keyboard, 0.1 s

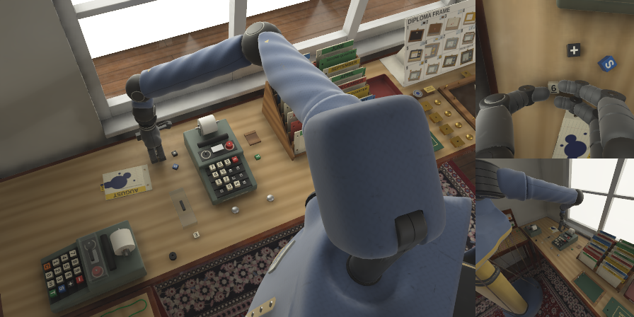R -276 1345 883, 1 100 0, 41 -1 -91, 9, tips 0 -20 159, 15 14 161, -15 10 160. Base. Camera 1357, 3 84 54, 100 -3 0

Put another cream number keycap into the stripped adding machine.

> x9 thumb 0 2 -1 index 0 -3 -1 middle 0 -2 -1
